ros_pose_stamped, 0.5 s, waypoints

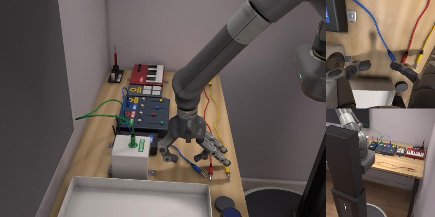R 488 292 847, -5 -1 -100, -98 -21 5, 49, tips 0 -37 158, 30 125 157, 0 35 161, -30 125 157. Base. Camera 436 1126 1564, 13 -83 -54, -98 -18 4
pose: {position: {x: 0.4884, y: 0.2917, z: 0.8466}, orientation: {x: 0.776, y: -0.630, z: -0.017, w: 0.021}}
gripper: {position: 0.0486}
thumb: {thumb_x: 0.0000, thumb_y: -0.0370, thumb_z: 0.1584}
index: {index_x: 0.0303, index_y: 0.1249, index_z: 0.1568}
middle: {middle_x: 0.0000, middle_y: 0.0349, middle_z: 0.1608}
ring: {ring_x: -0.0303, ring_y: 0.1246, ring_z: 0.1571}
base: {forward: 0.0000, left: 0.0000, turn_left: 0.000}

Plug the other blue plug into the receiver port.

pose: {position: {x: 0.4840, y: 0.2891, z: 0.8494}, orientation: {x: 0.805, y: -0.593, z: -0.016, w: 0.022}}
gripper: {position: 0.0363}
thumb: {thumb_x: 0.0000, thumb_y: -0.0309, thumb_z: 0.1564}
index: {index_x: 0.0303, index_y: 0.1229, index_z: 0.1588}
middle: {middle_x: 0.0000, middle_y: 0.0247, middle_z: 0.1567}
ring: {ring_x: -0.0303, ring_y: 0.1238, ring_z: 0.1574}
